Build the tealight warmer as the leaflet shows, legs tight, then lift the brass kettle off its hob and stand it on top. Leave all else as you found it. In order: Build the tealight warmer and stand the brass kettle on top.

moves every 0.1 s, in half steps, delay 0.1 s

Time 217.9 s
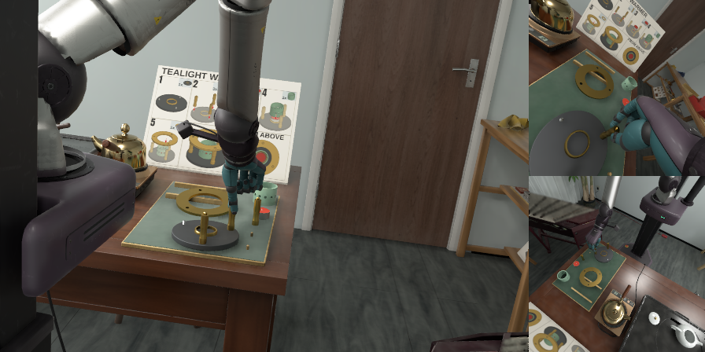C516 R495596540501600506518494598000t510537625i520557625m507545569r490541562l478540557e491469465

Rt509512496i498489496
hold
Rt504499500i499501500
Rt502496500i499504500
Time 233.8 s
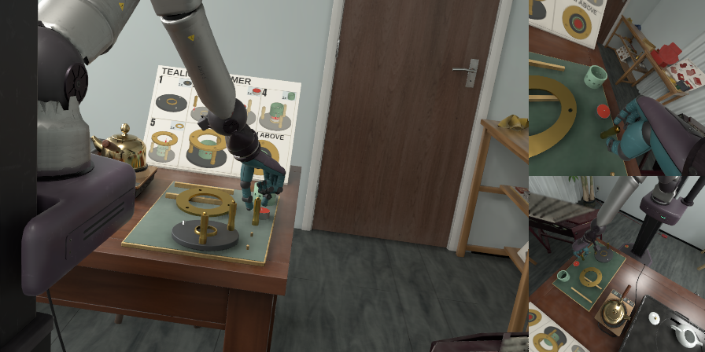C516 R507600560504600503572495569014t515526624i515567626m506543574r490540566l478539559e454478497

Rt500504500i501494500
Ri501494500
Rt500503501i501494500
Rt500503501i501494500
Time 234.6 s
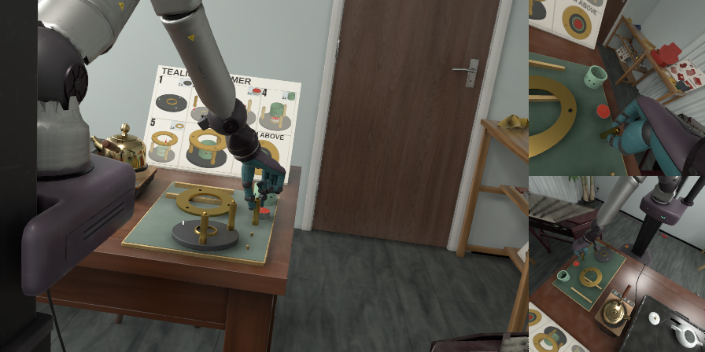C516 R507600560504600503572495569004t515532625i516558626m506543574r490540566l478539559e454478497

Rm500500497r500500497
Rt501513496i502487495m500500497r500500497l501500497
Rm500500497r500500497
Rm500500497r500500497l501501498
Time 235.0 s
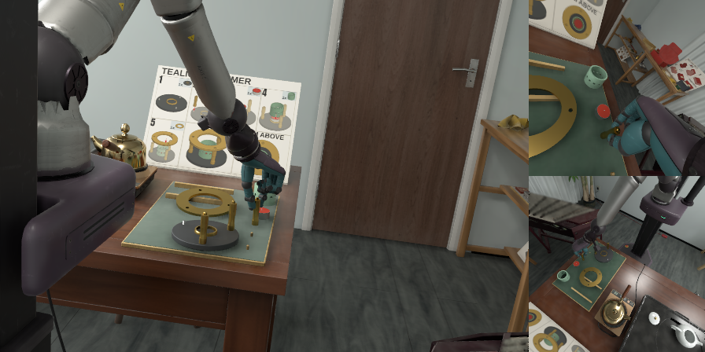C516 R507600560504600503572495569002t515533624i516557625m506544571r490540563l479539556e454478497

Ri502488496m500500497r500500497l500500498
hold
Rm500500497r500501497l500500498
hold
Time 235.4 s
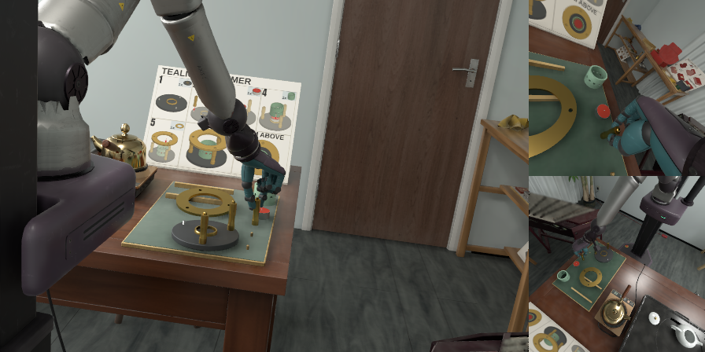C516 R507600560504600503572495569002t515533624i516557626m506544567r490540559l479539553e454478497

R500496497m500500497l500501499
R500486497
R500472497m500501498r499501499l500501499
R494456494503498500500
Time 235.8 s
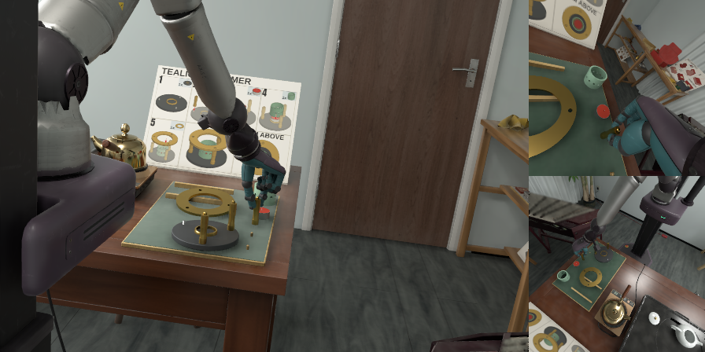C516 R507599560504600503572495569002t515533624i516557626m506544564r490541557l479540552e453478497

R488446489500496500500
R471454478500484500500t502512497r500502499l500501499
R454468473500472500500
R438482463500462500500
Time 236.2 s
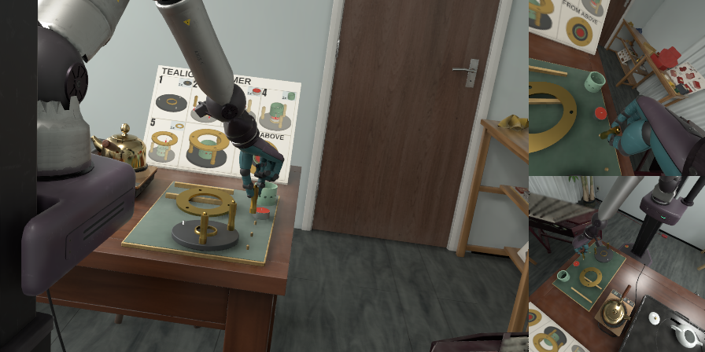C516 R504592558504600503569495572003t515533624i516557626m506545563r490543556l478541551e451472494

R427486460500456500500
R420490459501452501500
R416492458501452501500
R419494458501452501500
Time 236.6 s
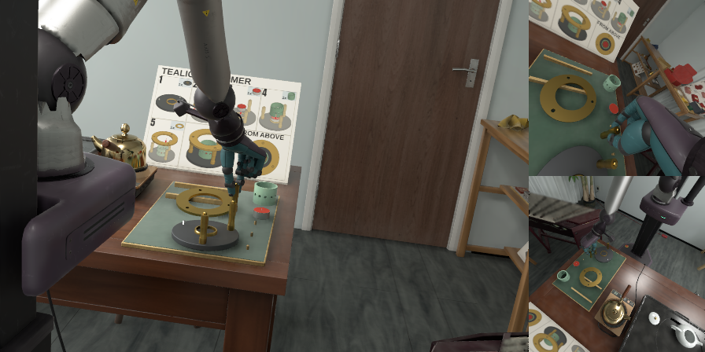C516 R493591552503600504550495586003t515533625i516557626m506545563r490543556l478542550e467465482

R420494459501454501500
R426496462501458501500
R433498463501462501500
R441498466500466500500
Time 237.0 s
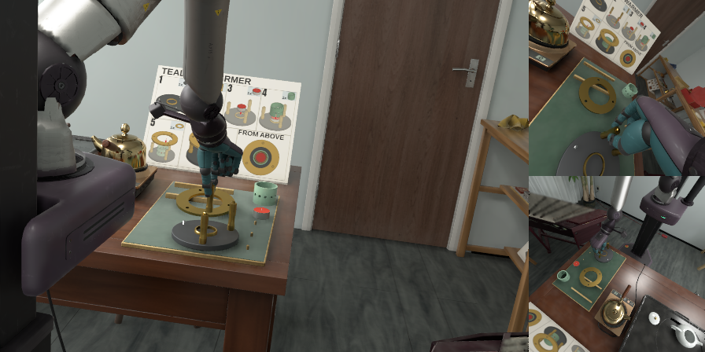C516 R481590546502600505528495596003t515533625i516557626m506545563r490543556l478542550e478463473

R448498470500470500500
R456498474500474500500
R464500479501480501500
R476506485500486503500
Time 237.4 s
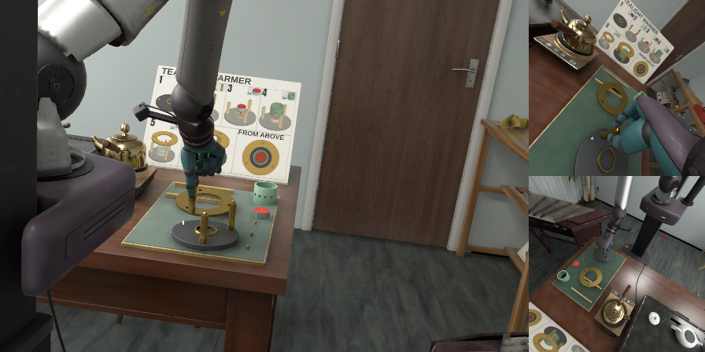C516 R473590542502600505512495599003t515533625i516557626m506545563r490543556l478542550e482463469

R484512490e523518497
R491512495
R497508497500498500500
R500502497
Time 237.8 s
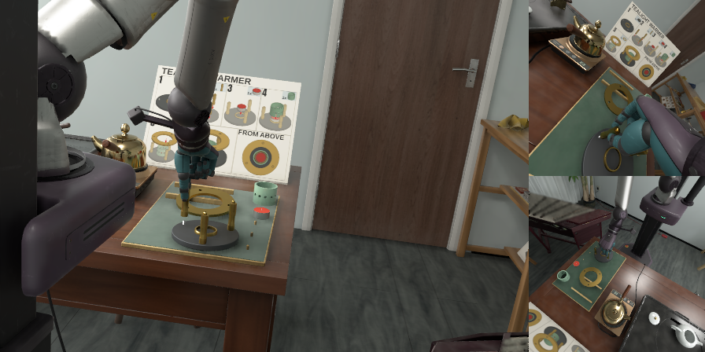C516 R470592540500600505508495600003t515533625i516557626m506545563r490543556l478542550e485465467

hold
hold
R500500500499500499500
R500504503496500499500
R500508503493500499500
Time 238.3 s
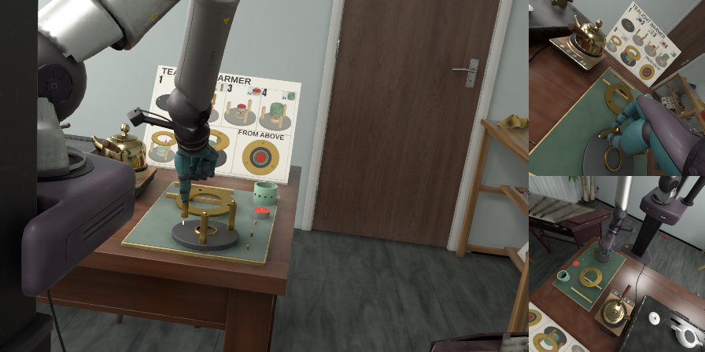C516 R470592540501600505507495600003t515533625i516557626m506545563r490543556l478542550e486466467

R500508503
R500508500
R499506499500500500500
R499506499
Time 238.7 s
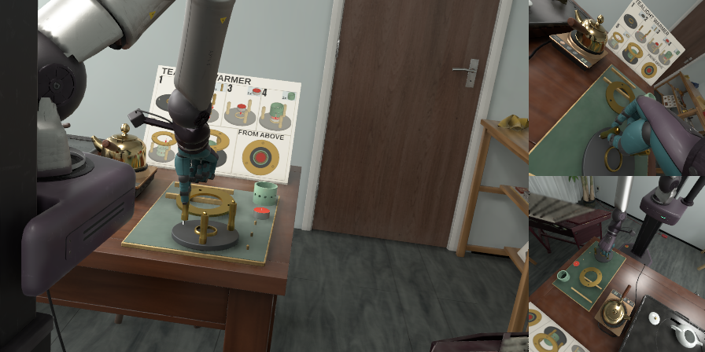C516 R470594541501600502507498600003t515533625i516557626m506545563r490543556l478542550e484466470

R499506499
R500508497
R500508497
R501506499
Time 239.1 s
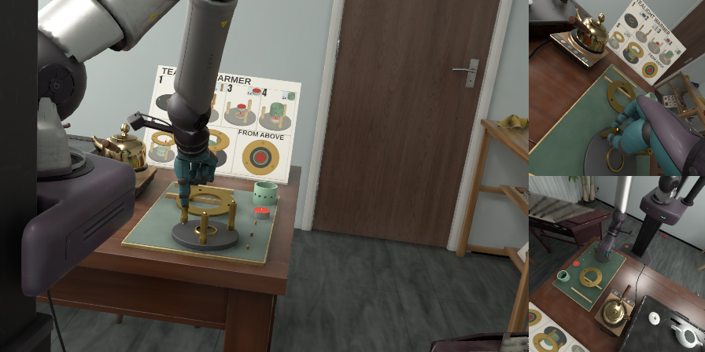C516 R470595541501600502507498600003t515533625i516557626m506545563r490543556l478542550e484467471

hold
hold
R500500497
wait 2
Rt501506498i501494498m500500501r500500501l500500501
Rt500496500i500504500m500500502r500499502l500499502
Rt498495500i501504500m500500503r500499502
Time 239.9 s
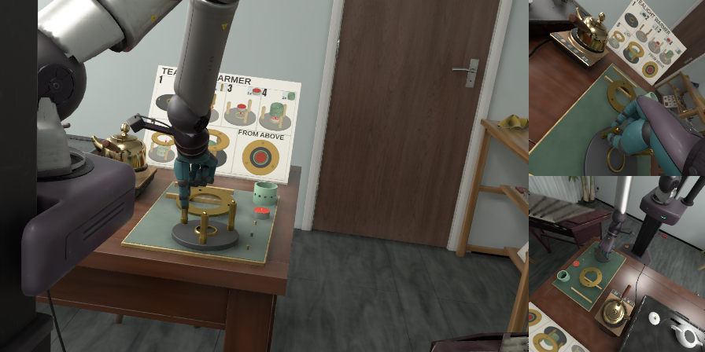C516 R470596541501600502507498600003t516533624i517558626m506545564r490543556l478542551e485468471

Rt495497500i505503500m500500503r500499502l501499502
Rt491501500i509499500r500500502
Rt489505500i510495500m500500502
Rt493507500i507494500r500500502l500500501
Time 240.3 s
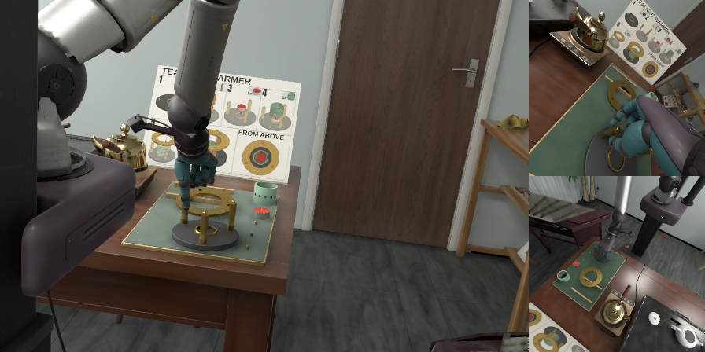C516 R470596541501600502507498600007t508530625i524560626m506545567r490542559l478540553e485468471

Rt500508500i500492499l500500501
Rt507511499i495489497m500500501
Rt510511498i493487496
Rt511507499i496492497m500500501l500500501
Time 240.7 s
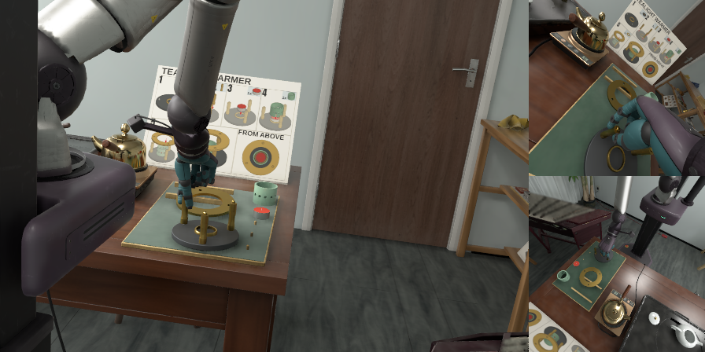C516 R470596541501600502507498600000t506538625i526552625m506545569r490542561l478540554e485468471

Ri496492497r500500501
Rt511507498
Rt511509497i496492496m500500501
Ri496491495
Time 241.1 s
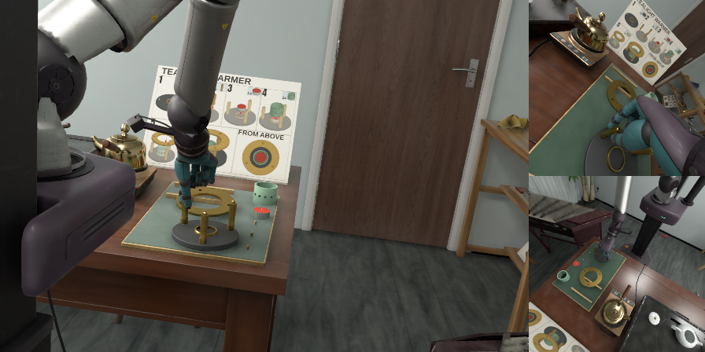C516 R470596541501600502507498600000t508536625i524554626m506545569r490542561l478540555e485468471

Rt510511496i495490495
Rt510512496
hold
Rt508514496i500487496
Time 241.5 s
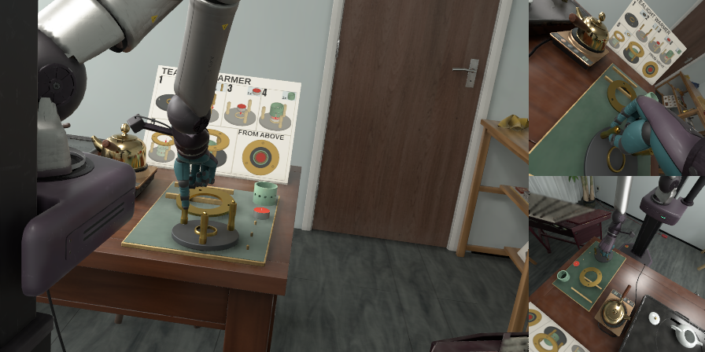C516 R470596541501600502507498600002t513534625i518557626m506545570r490542561l478540555e485468471

Rt504499500i499501500
Rt503496500i498504500
Rt502495500i499504500
Rt497497500i502503500
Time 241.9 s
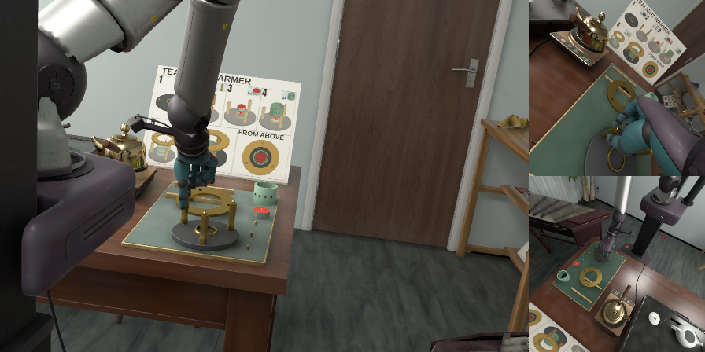C516 R470596541501600502507498600006t517531625i516560626m506545570r490542561l478540555e485468471

Rt491500500i508500500
Rt487504500i511496500
Rt488506500i510494500
Rt496508499i504493499
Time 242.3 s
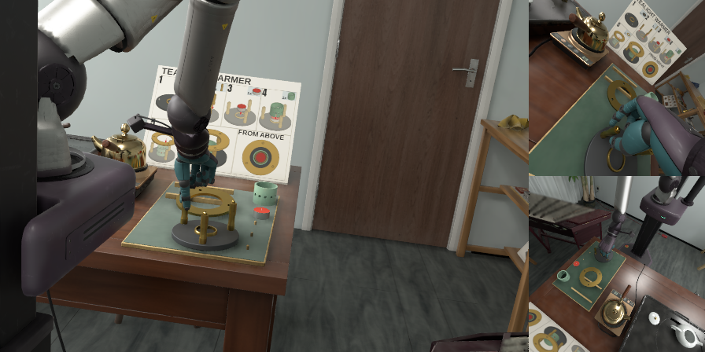C516 R470596541501600502507498600006t507531625i525559626m506545570r490542561l478540555e485468471

Rt504510499i497490498
Rt510512498i494488496
Rt511507499i495491497
Rt511507499i496492497
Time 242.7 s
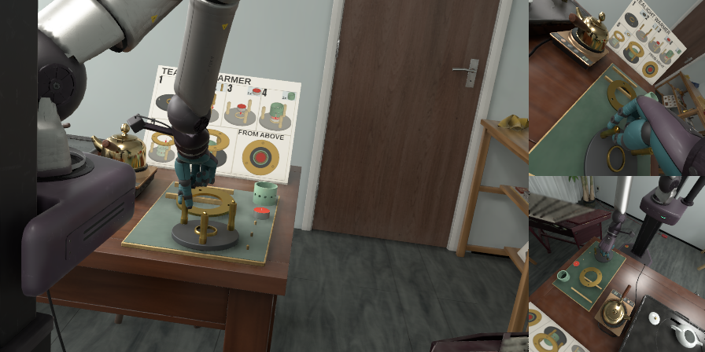C516 R470596541501600502507498600000t506538625i525552626m506545570r490542561l478540555e485468471

hold
Rt511508498i496491496
Rt511509497i496491496
Rt511510496i496490495
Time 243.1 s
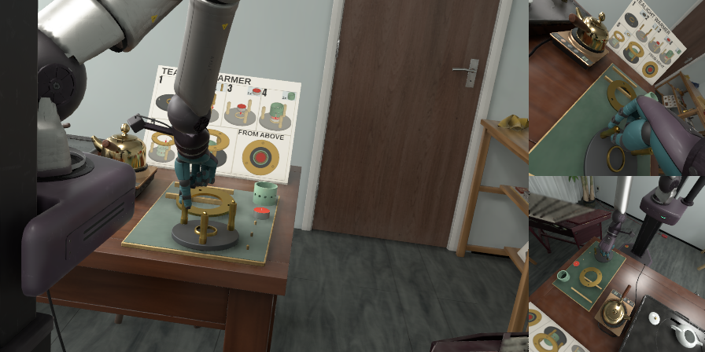C516 R470596541501600502507498600000t509535625i523555626m506545570r490542561l478540555e485468471

Rt510512496i496489495
hold
Rt508513496
Rt504500500i498500500
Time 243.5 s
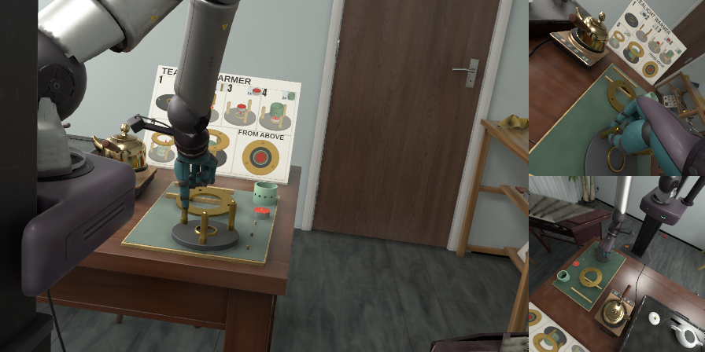C516 R470596541501600502507498600002t514534625i518557626m506545570r490542561l478540555e485468471

Rt504497499i498503500
Rt503495500i498504500
Rt499496499i500503499
Rt493499500i506501500
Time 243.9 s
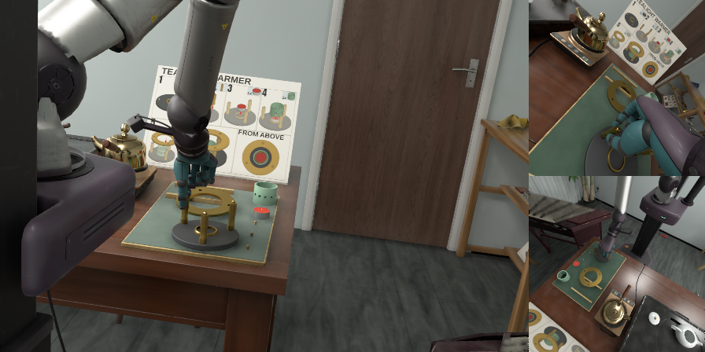C516 R470596541501600502507498600007t518531625i515560626m506545570r490542561l478540555e485468471

Rt488503500i510498500
Rt488506500i512495500
Rt493507500i507494500
Rt501509500i500492499
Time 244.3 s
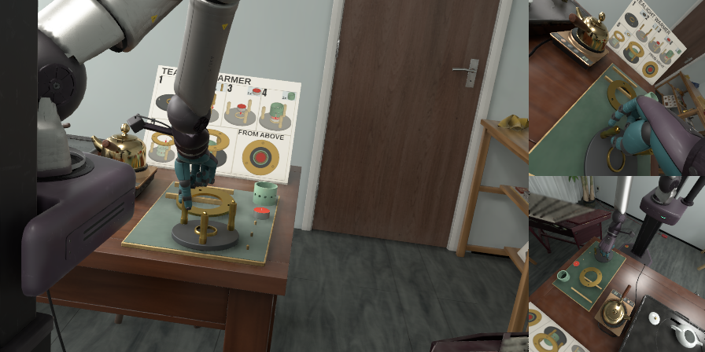C516 R470596541501600502507498600004t505533625i527558626m506545570r490542561l478540555e485468471

Rt508511499i494488497
Rt510511498i493487496
Rt511506499i496492497
Ri496492497
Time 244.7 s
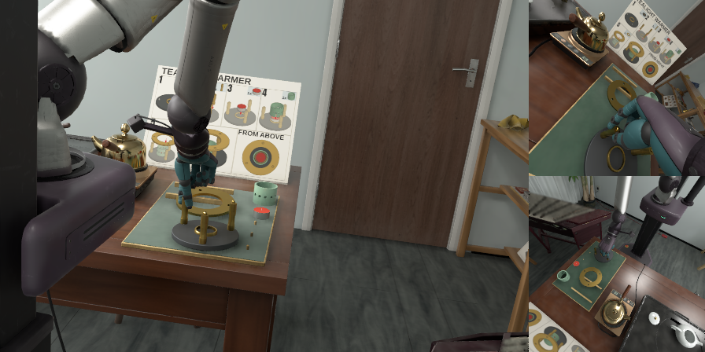C516 R470596541501600502507498600000t506538625i525553626m506545570r490542561l478540555e485468471

Rt511507498
Rt510509497i496491496
Rt511510496i496490495
Rt510511496i496489495
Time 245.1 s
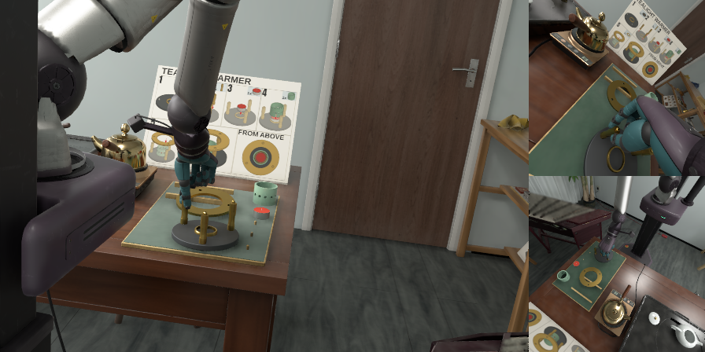C516 R470596541501600502507498600000t509535625i522555626m506545570r490542561l478540555e485468471

Rt510513496
hold
Ri500487496
Rt503499500i498502500
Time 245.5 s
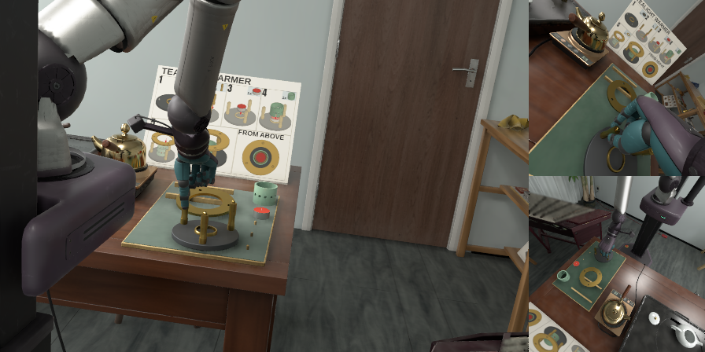C516 R471596541501600502507498600003t515533625i518557626m506545570r490542561l478540555e485468471

Rt503496500i498504500
Rt501495499i499504499
Rt496497499i503502499
Rt490501500i509499500
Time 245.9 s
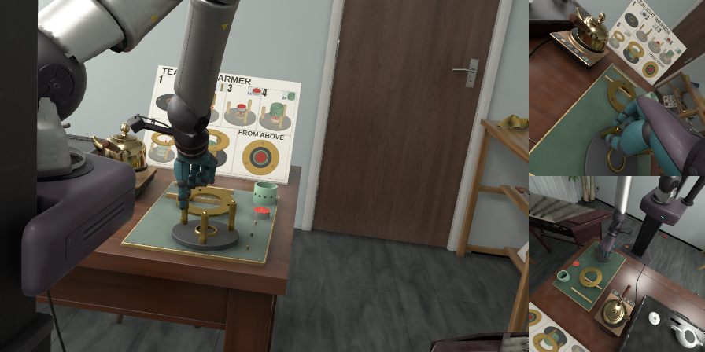C516 R470596541501600502507498600008t517530625i516561626m506545570r490542561l478540555e485468471

Rt487505500i511496500
Rt490507500i509494500
Rt498508500i503493499
Rt506510499i497490498
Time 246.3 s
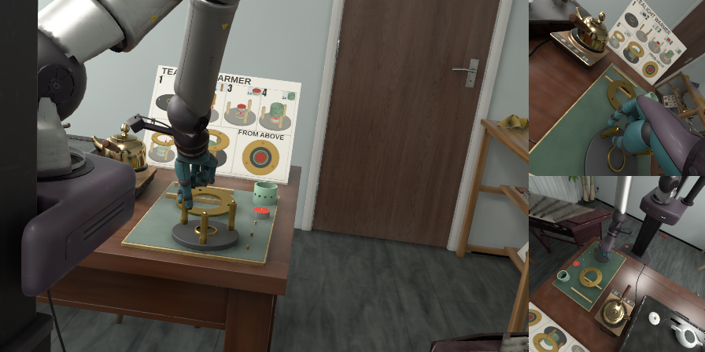C516 R470596541501600502507498600001t504534625i528556626m506545570r490542561l478540555e485468471

Rt510511498i494487496
Rt511507499i495491497
hold
Rt509506499i495493497
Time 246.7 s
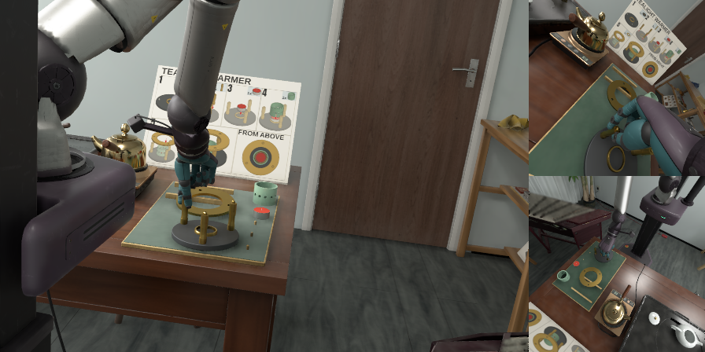C516 R470596541501600502507498600000t508538625i525552626m506545570r490542561l478540555e485468471

Rt509508497i495492496
Rt510509497
Rt510510496i496490495
Rt510511496
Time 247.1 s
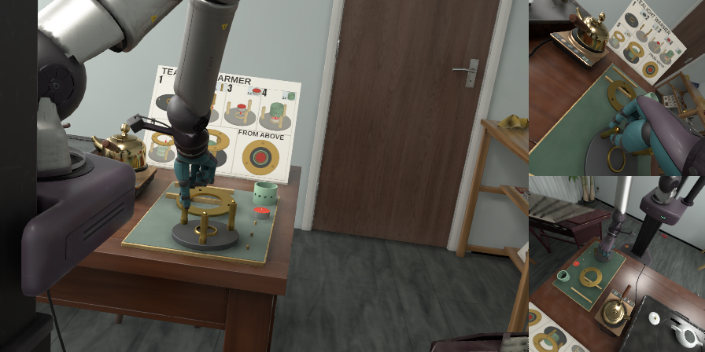C516 R470596541501600502507498600000t510535625i521555626m506545570r490542561l478540555e485468471

Rt509513496
hold
Rt503500500i498501500
Rt503497500i498504500
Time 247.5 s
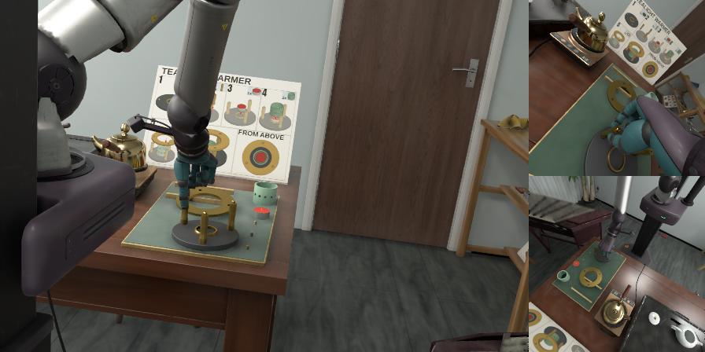C516 R470596541501600502507498600002t515533625i518557626m506545570r490542561l478540555e485468471

Rt502495500i498504500
Rt498496500i501503500
Rt492499500i507500500
Rt487503500i511497500
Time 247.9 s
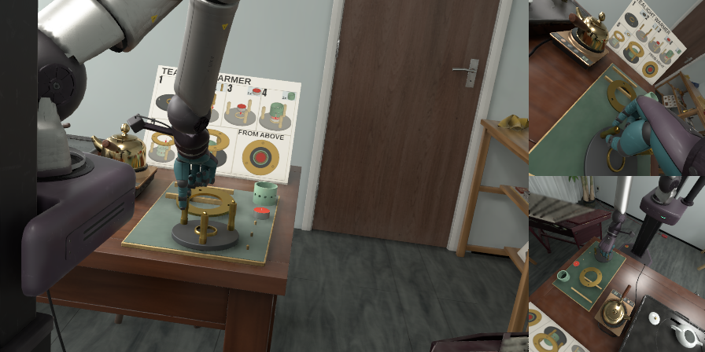C516 R470596541501600502507498600009t516529625i517562626m506545570r490542561l478540555e485468471

Rt488506500i511494500
Rt494508499i505493499
Rt503510499i498491498
Rt509512498i494488496
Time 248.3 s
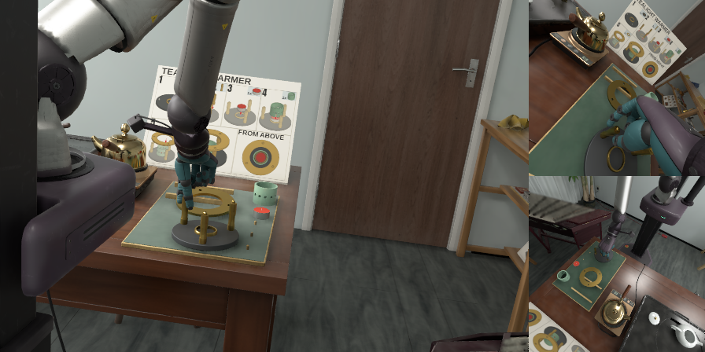C516 R470596541501600502507498600000t504535625i528555626m506545570r490542561l478540555e485468471

Rt510511498i494489496
Rt511507499i496492498
Ri496492497
Rt511507498i496492496
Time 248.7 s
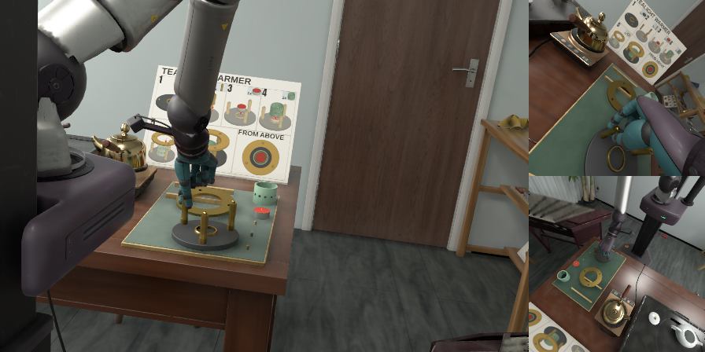C516 R470596541501600502507498600000t507537625i525553626m506545570r490542561l478540555e485468471

Rt511509497i495491496
Rt511510496
Rt511511496i496490496
Rt510513496
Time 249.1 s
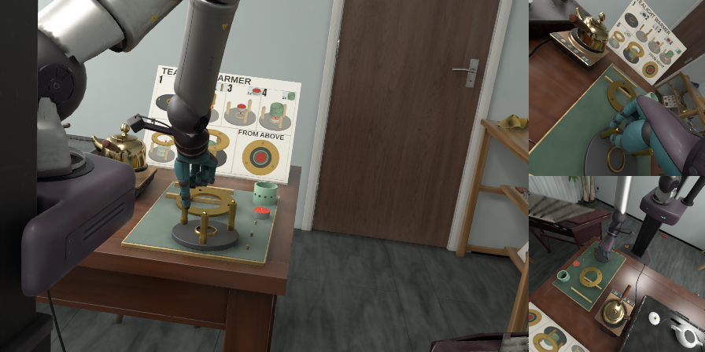C516 R470596541501600502507498600001t511534625i520556626m506545570r490542561l478540555e485468471

Ri498488495
hold
Rt503498500i498502500
Rt502495500i499505500
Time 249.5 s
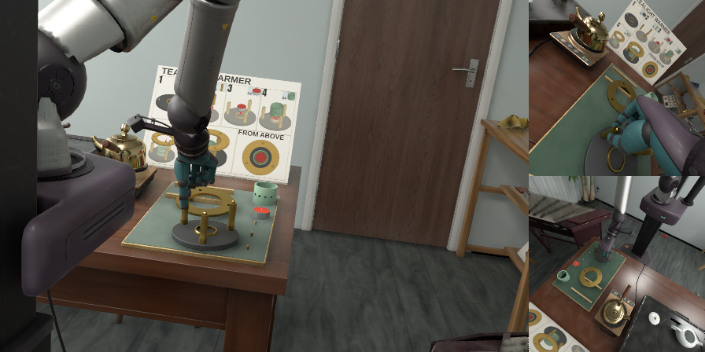C516 R470596541501600502507498600003t516533625i516557626m506545570r490542561l478540555e485468471

Rt500496500i500504500
Rt495498500i505502500
Rt489502500i510498500
Rt487505500i511495500
